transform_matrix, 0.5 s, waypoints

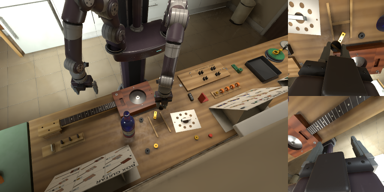R 247 -434 196, 0 -1 -100, -34 -94 0, 94. L 466 -55 119, 14 -3 -99, -32 -95 -1, 35. Base. Camera 783 -357 948, -44 24 -86, 41 91 5
right matrix: 0.940 -0.342 0.002 0.247 -0.342 -0.940 -0.005 -0.434 0.004 0.004 -1.000 0.196; gripper: 0.094
left matrix: 0.936 -0.322 0.141 0.466 -0.320 -0.947 -0.035 -0.055 0.145 -0.013 -0.989 0.119; gripper: 0.035
base: 0.000 0.000 0.000

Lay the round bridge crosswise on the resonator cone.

left matrix: 0.595 -0.799 0.087 0.348 -0.789 -0.601 -0.126 -0.124 0.153 0.006 -0.988 0.116; gripper: 0.025
